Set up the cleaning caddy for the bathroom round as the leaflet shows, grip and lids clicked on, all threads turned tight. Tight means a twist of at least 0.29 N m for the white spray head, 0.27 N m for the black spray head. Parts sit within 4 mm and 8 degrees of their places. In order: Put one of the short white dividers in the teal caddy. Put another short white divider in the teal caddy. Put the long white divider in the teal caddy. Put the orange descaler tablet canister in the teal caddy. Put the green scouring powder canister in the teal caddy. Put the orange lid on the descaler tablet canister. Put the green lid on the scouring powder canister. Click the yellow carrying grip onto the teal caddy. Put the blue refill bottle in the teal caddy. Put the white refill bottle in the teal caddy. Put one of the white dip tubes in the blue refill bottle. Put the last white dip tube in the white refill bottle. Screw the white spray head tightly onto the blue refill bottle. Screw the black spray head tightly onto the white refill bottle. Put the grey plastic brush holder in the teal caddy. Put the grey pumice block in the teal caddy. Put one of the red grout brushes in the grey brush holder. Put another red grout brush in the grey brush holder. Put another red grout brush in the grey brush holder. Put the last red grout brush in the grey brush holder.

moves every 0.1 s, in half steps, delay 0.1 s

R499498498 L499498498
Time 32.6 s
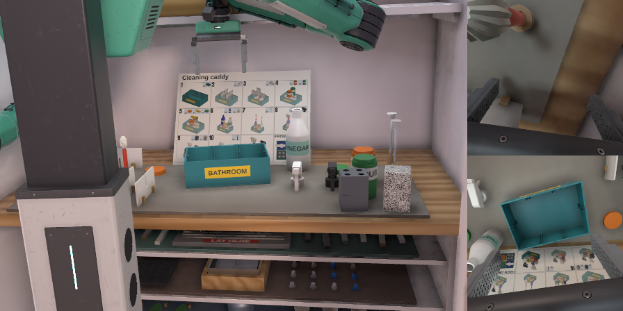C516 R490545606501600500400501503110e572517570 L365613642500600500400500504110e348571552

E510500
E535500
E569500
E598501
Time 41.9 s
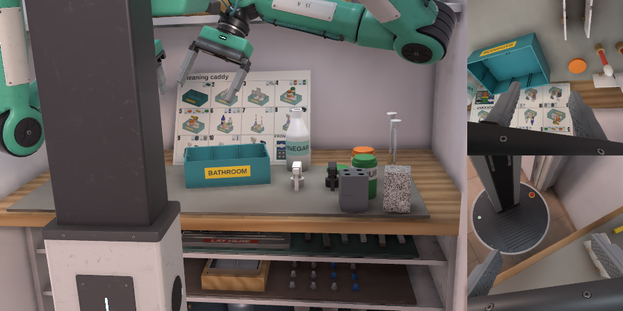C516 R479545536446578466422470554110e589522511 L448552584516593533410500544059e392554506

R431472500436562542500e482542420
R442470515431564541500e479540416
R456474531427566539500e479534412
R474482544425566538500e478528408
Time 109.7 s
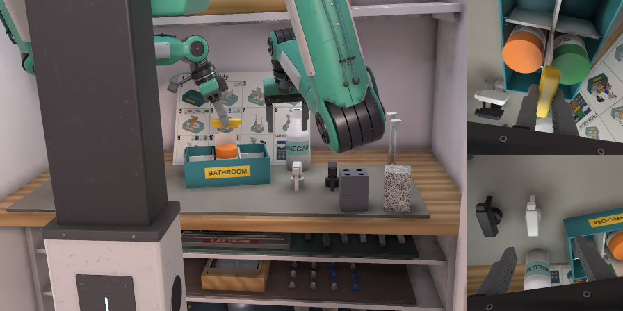C516 R529578581499596527400500496072e549550477 L492582612535594500496501600017e390523574

L498516498
L495510497
L493502497
L494498499
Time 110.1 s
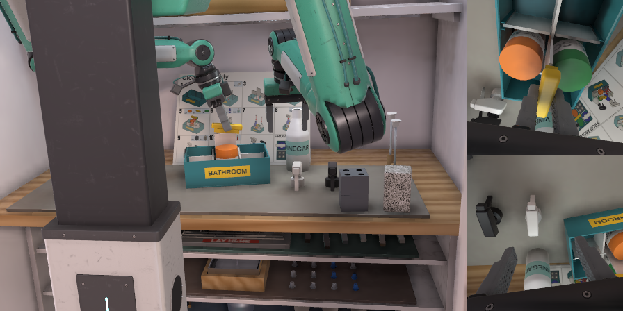C516 R529578581499596527400500496072e549550477 L492585612532595501495500600017e391523573

L494498499
L496498499499500494500
L496500499500500490500
L496502499500500486500
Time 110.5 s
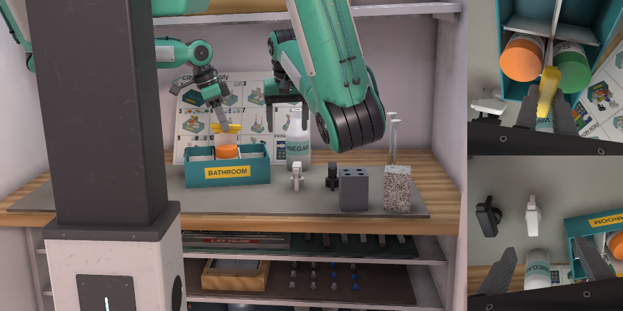C516 R529578581499596527400500496072e549550477 L491585612534594501495501600017e389524572

L495502497500500486500
L497502496500500490500
L500502498501500492500
L500504500
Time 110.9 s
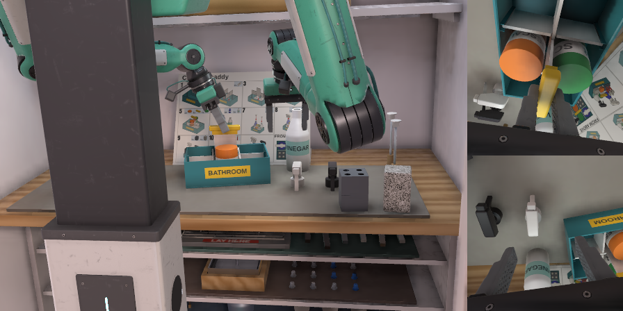C516 R529578581499596527400500496072e549550477 L491586612542591501495501600017e386525570

L500508498
L502512498
L502514498
L500516498
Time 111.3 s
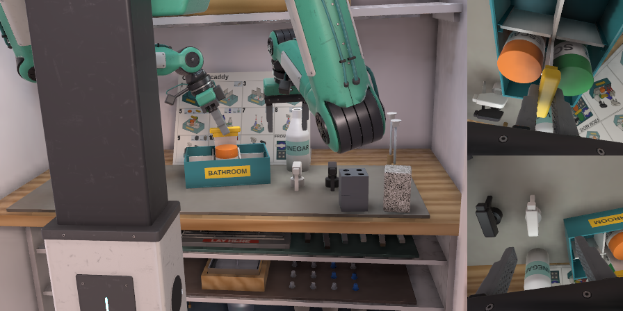C516 R529578581499596527400500496072e549550477 L491587612543590501495501600017e386526570

L500522498
hold
hold
hold
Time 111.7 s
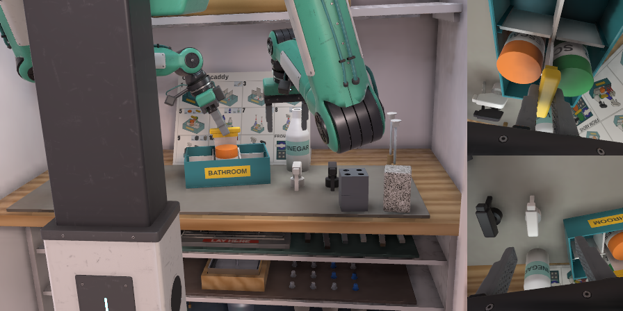C516 R529578581499596527400500496072e549550477 L491588612543590501495501600017e386526570

L499510496e500498502
L501500494
L502498484
L501498467
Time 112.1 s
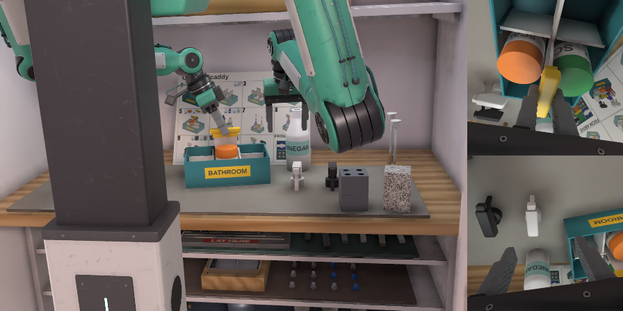C516 R529579582499596527400500496072e549550477 L491588612543590501495501600017e385526570

L501498451
L503500437
L504502433
L503500441
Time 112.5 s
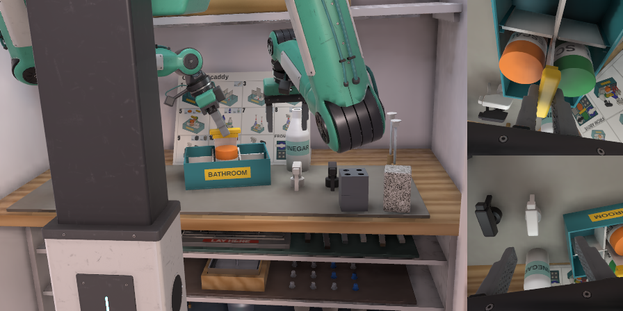C516 R529578582499596527400500496072e549550477 L491587604543590503495500600017e383528567

L502500447
L502498447
L501500443
L503500441
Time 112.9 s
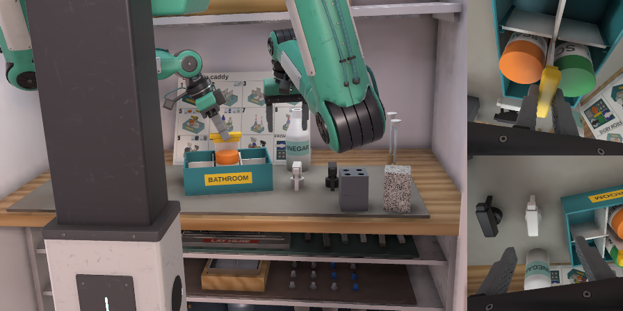C516 R529578582499596527400500496072e549550477 L492587595543590502495500600017e381530564

L501500443
L501500443
L502500449
L503500453
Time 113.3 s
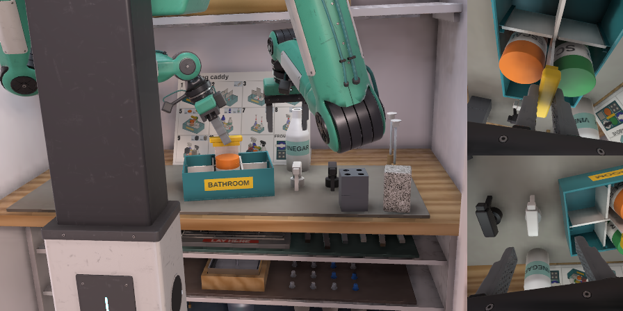C516 R529578581499596527400500496072e549550477 L492587585543590502495500600017e380533560

L501500467
hold
hold
L499498494498502500535
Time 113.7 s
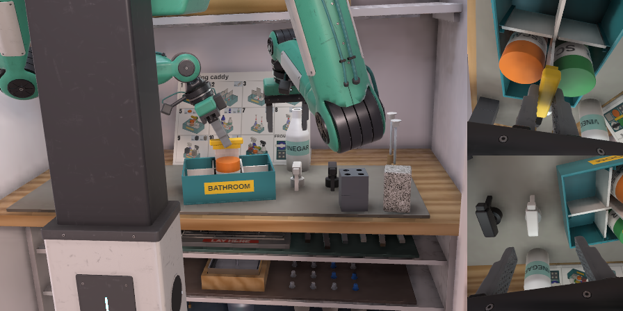C516 R529578581499596527400500496072e549550477 L493587581543590502495500600017e379534559

L498494498
L488474498500500500500
L474456500500498500500
L452458501498490502500
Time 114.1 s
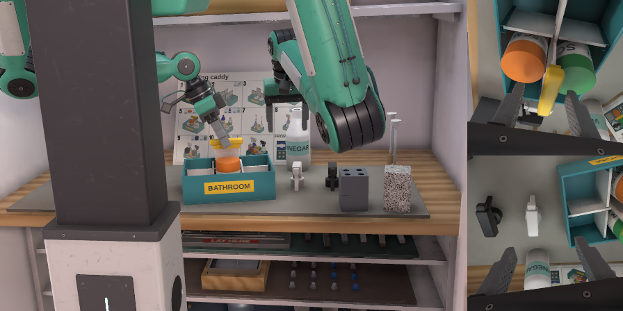C516 R529578581499596527400500496072e549550477 L491584581543590502495500600052e377532560

L438472505499482504500
L438484503499480504500
L450490502500482502500
L472494500
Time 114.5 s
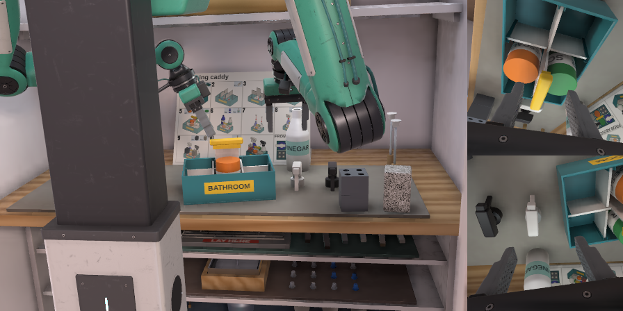C516 R529578581499596527400500496072e549550477 L479579582540591506483501599052e367531557

L492498499500496500500
hold
hold
hold
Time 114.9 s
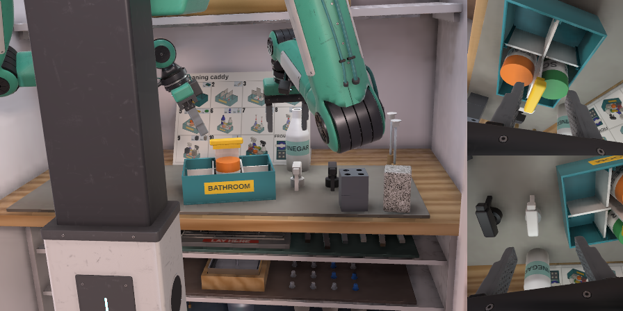C516 R529578581499596527400500496072e549550477 L477578582540591507480501598052e366531557

Le509520478
L499498496e520544446
Le529556427
Le537554424
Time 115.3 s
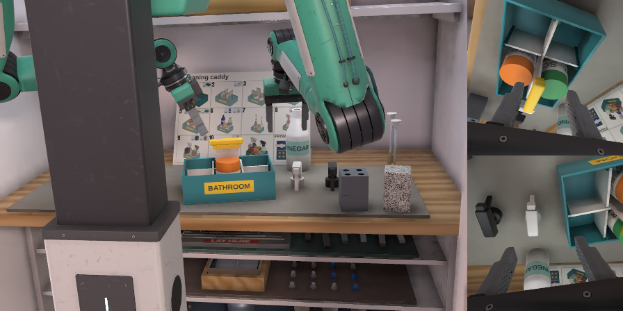C516 R529578581499596527400500496072e549550477 L477578582540591507481501598052e369538548

Le543550423
L500498498e550546419
L500498498e555540421
L499498496500500500500e561536422
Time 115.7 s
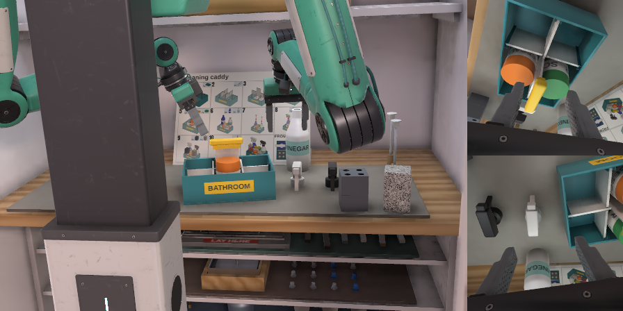C516 R529578581499596527400500496072e549550477 L477578582540591507481501598052e379548531

Le565530423
L500500498e547518450
Le523506480
hold
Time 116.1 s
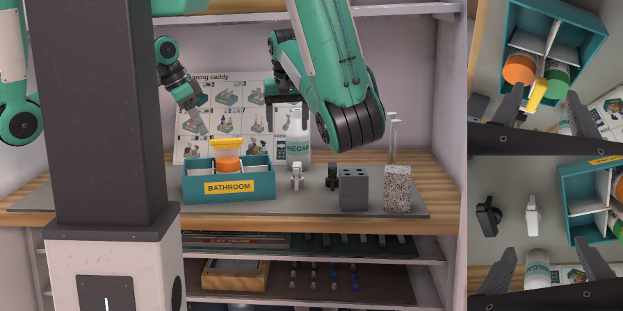C516 R529578581499596527400500496072e549550477 L477578582540591507481501598052e388552520

hold
hold
L470492501500488502500
L436488504500476502500
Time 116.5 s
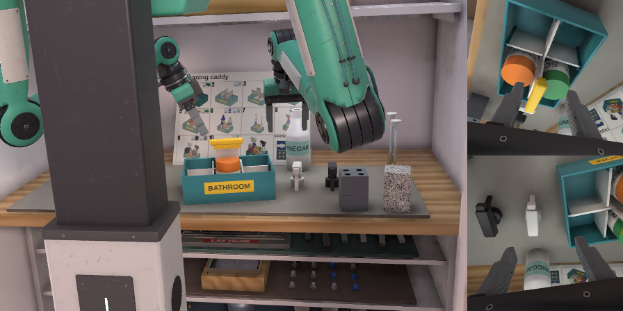C516 R529578582499596527400500496072e549550477 L476578582540591508478501598052e387552519

L404484505499464504500
L384482508499458504500
L374480509501454504500
L370480510501452504500e444492440
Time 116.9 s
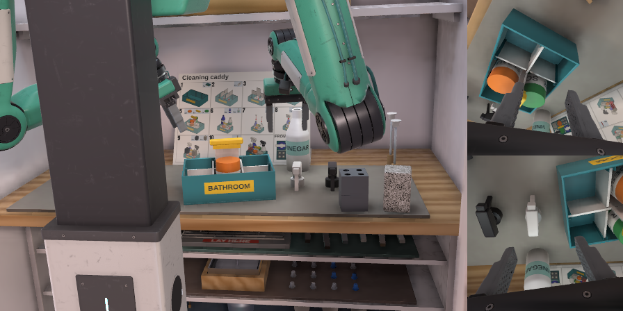C516 R529578581499596527400500496072e549550477 L456575583534592517455501589052e375551510

L370478510502452502500e450490439
L370478510504452499500e452488439
L368478510504450499500e454484440
L368478510504450499500e460482439
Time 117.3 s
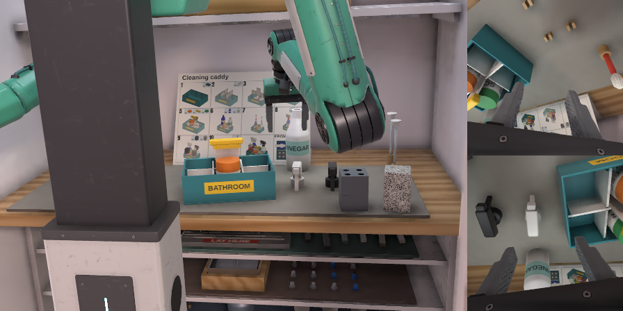C516 R529578581499596527400500496072e549550477 L430570585526592529428499569052e365549496

L370478510506452497500e467482440
L370480510508452497500
L382480510508458497500
L396482508508462497500
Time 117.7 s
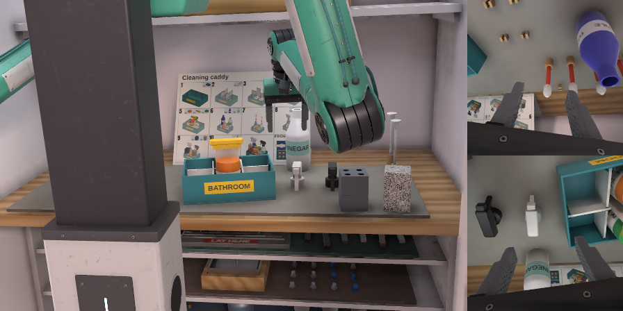C516 R529578581499596527400500496072e549550477 L400565588515590541407499537052e358545484

L420486506506470497500
L440490503506478497500
L468492501504488499500
L488496498
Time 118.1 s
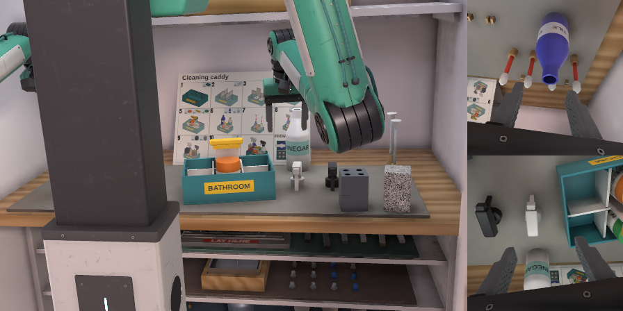C516 R529578581499596527400500496072e549550477 L387563589510588546402500522052e357543479

hold
hold
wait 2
L502498500
L504498499
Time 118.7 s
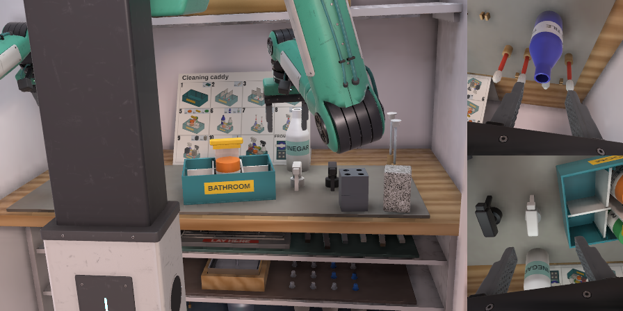C516 R529578581499596527400500496072e549550478 L386563589510588546402499521052e357543479

hold
hold
hold
L503524510
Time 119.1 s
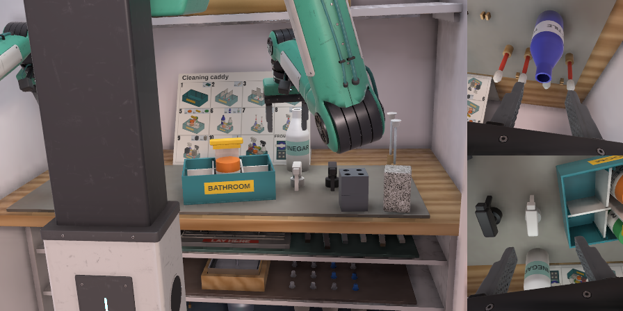C516 R529578581499596527400500496072e549550477 L387563589510588546402499521052e357543479

L508550523
L509564531
L509560531
L508548523
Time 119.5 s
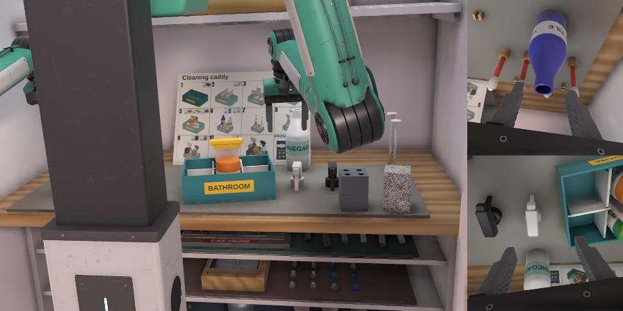C516 R529578582499596527400500496072e549550478 L388575595510588546402500521052e360545482

L504534516
L503518506e513506506
hold
hold
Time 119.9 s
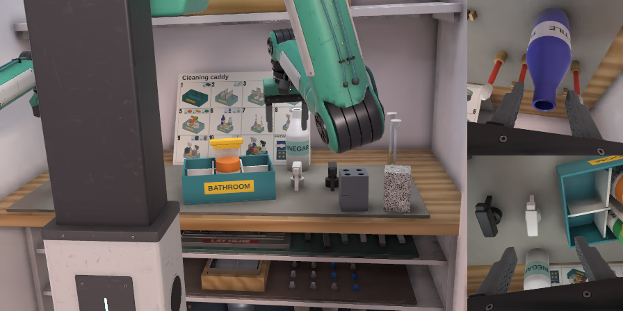C516 R529578581499596527400500496072e549551477 L389580598510588546402500521052e362546484

hold
L500498498500500500460
L500498498500500500460
L500498498500500500460
L500498498500500500469
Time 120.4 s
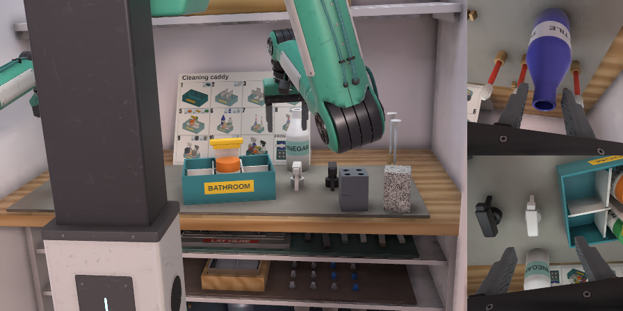C516 R529578581499596527400500496072e549550477 L389579598510588546402499521026e362546484

L502494498
L508470499
L522444499
L548428497
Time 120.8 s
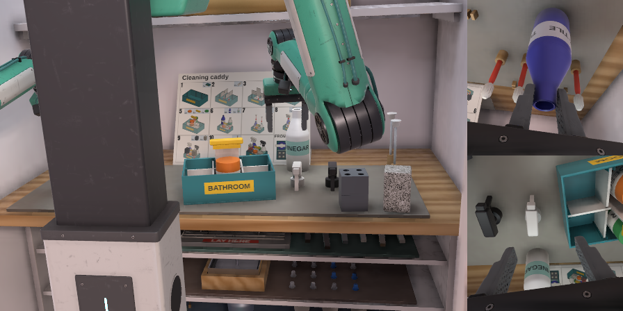C516 R529578581499596527400500496072e549550477 L391574598510588546402500521026e362547485

L574428495
L590434494
L596442493
L602456491
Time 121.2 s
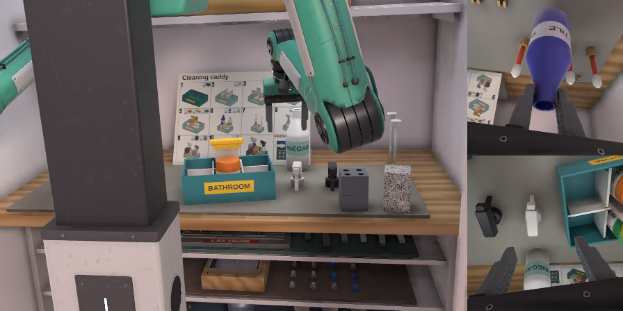C516 R529578581499596527400500496072e549551477 L408561597509588546402499521026e371551494

L605472488
L609484487
L609492487
L612498489
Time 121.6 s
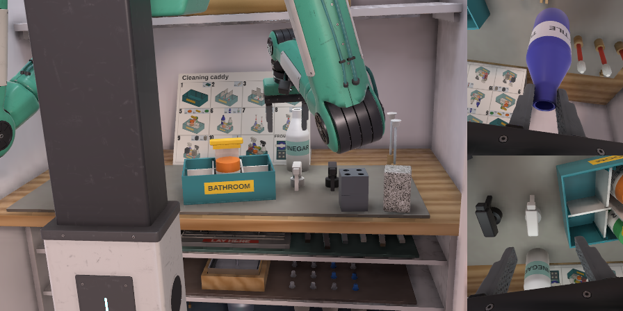C516 R529578581499596527400500496072e549550477 L430557595509588546402499521026e386554500

L611500487
L611498487
L609498487
L605498488
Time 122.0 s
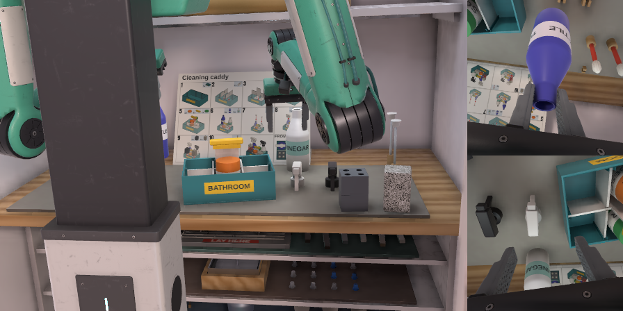C516 R529578581499596527400500496072e549550477 L451558593509588546402499521026e402554503

L597500487
L577504490
L555506492
L527506494
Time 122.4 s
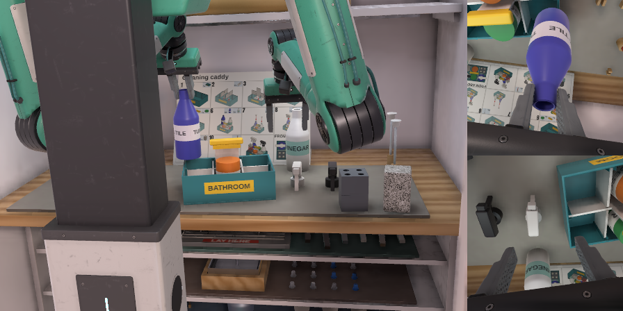C516 R529578581499596527400500496072e549550477 L470559592509588546402500521026e413553504

L506500497
hold
L498498498
hold
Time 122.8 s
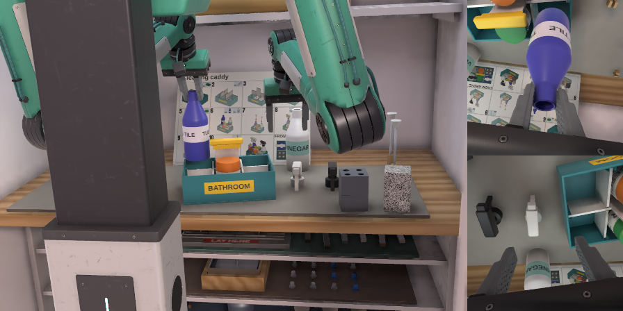C516 R529578581499596527400500496072e549550477 L472559591510588546402500521026e414553504

hold
hold
L496500499
hold
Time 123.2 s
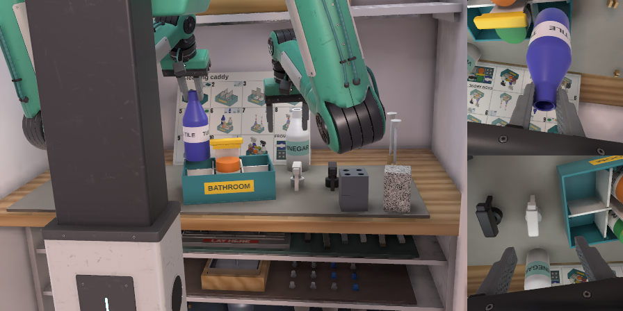C516 R529578581499596527400500496072e549550477 L472559591510588546402500521026e414553504

L496498499
hold
hold
L501504496
L505514493
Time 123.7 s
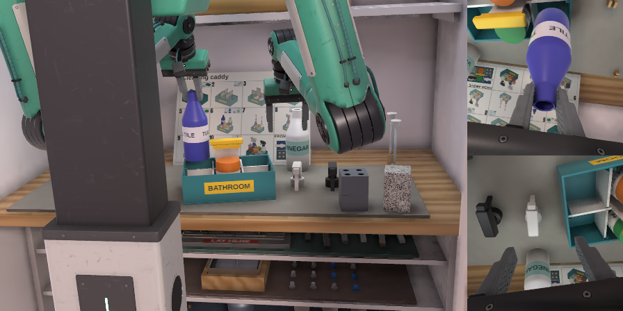C516 R529578581499596527400500496072e549550477 L472560591510588546402500521026e414553504

L503530493
L499544496
L497556496
L497562496
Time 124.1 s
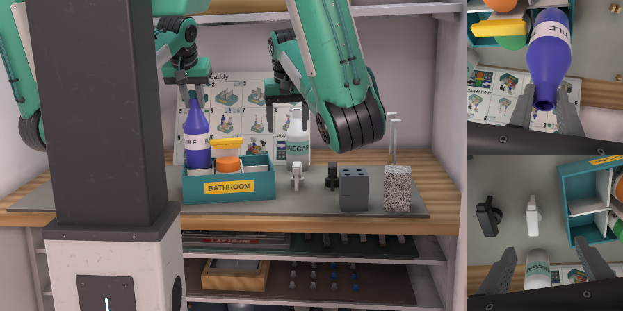C516 R529578581499596527400500496072e549550477 L473565591510588547402500521026e412553502

L495578493
L494590489
R500500502 L500500502500500500500
L500498498
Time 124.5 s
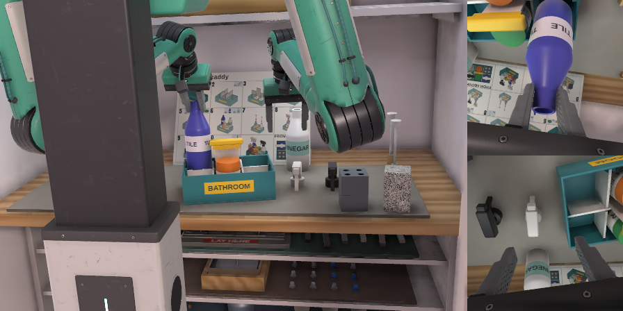C516 R529578581499596527400500496072e549550477 L473568593512585552402501520027e410554500

L501496506498500500500
hold
hold
hold
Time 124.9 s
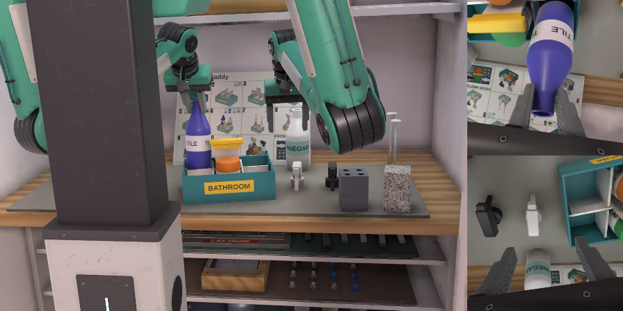C516 R529578581499596527400500496072e549551477 L473567593511585551402501520027e411554501

L497498494504500499500
L497498492506500497500
L497498490508500497500
L496498488510500497500
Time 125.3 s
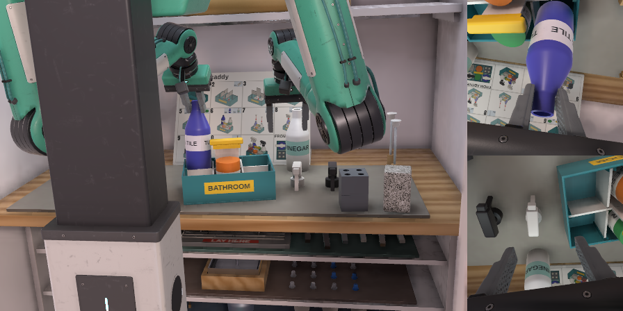C516 R529578581499596527400500496072e549550477 L473567592512583554402501520027e409554498

L496500488510500498500
L494502489510500498500
L495502491508500497500
L495502491508500497500
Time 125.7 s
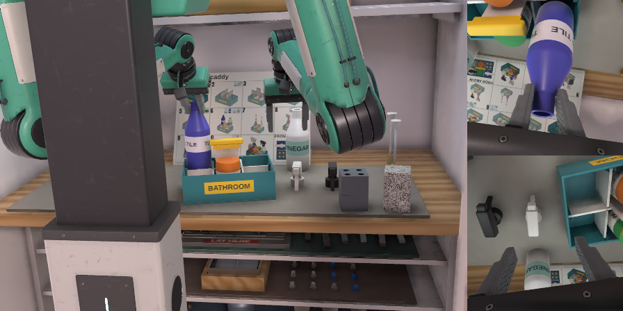C516 R529578581499596527400500496072e549550477 L472568590513580559402501520027e405554494

L497504490508500497500
L497504490508500497500
L497506492506500499500
L497508496
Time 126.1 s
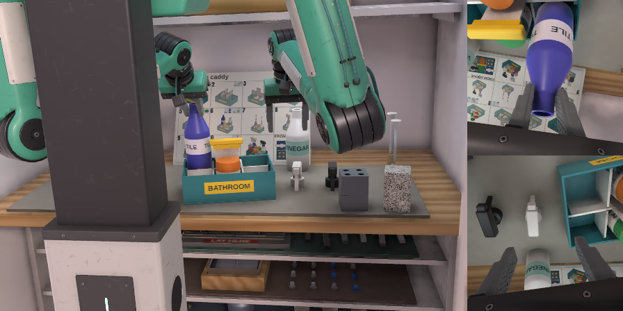C516 R529578581499596527400500496072e549550477 L472568589515577563402502520027e402554491

L498510498
L498510498
L498510498
L498510498
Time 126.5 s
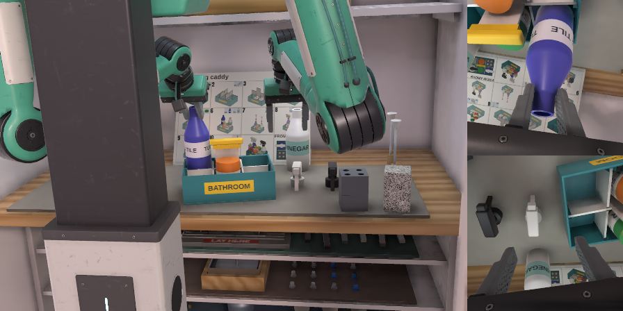C516 R529578581499596527400500496072e549550477 L472571589514576563402502520027e402554491

L498510498
L498510498
L498510498
L498512498
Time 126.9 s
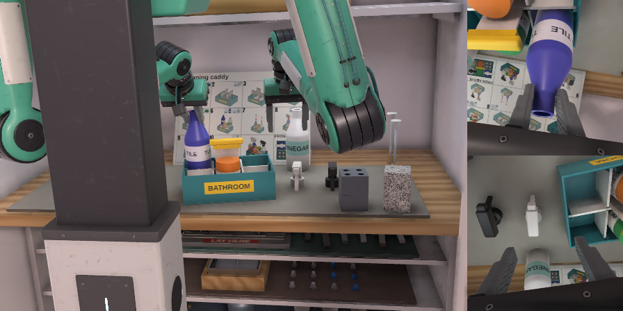C516 R529578581499596527400500496072e549550477 L472573588514576563402502520027e401554490

L498512498
L498510498
L498510498
L498510498
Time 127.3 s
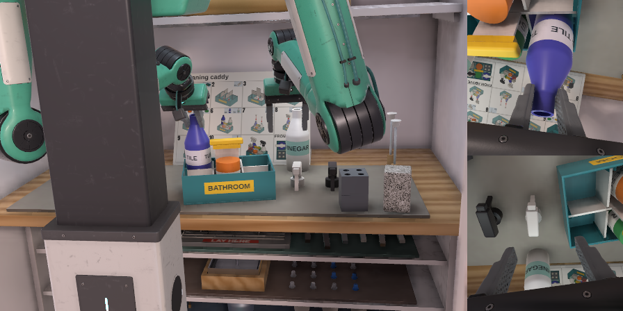C516 R529578581499596527400500496072e549550477 L472576589514576563402502520027e401554490

L498510498
L498510498
L498510498
L500510498
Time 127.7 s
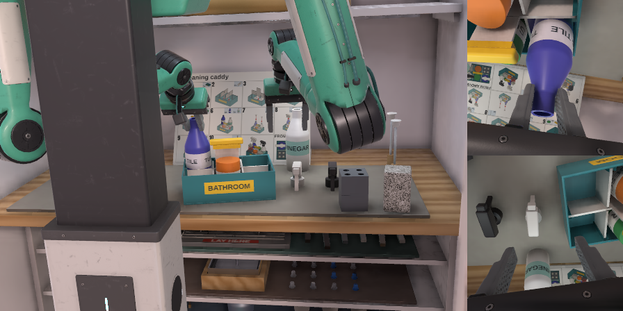C516 R529578581499596527400500496072e549550477 L472578588514576563402502520027e400554490

L500510498
L498510498
L498508498
L498504498
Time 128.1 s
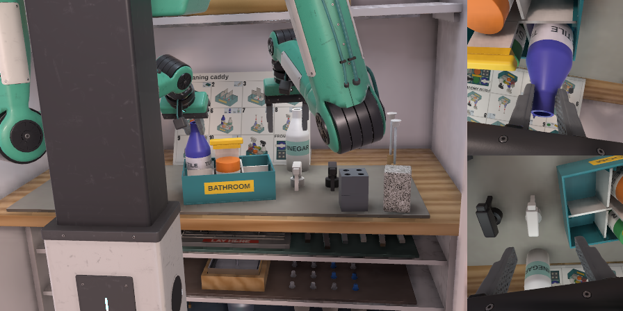C516 R529578581499596527400500496072e549550477 L472581589514576563402502520027e400554489

hold
L498498498
hold
hold
hold
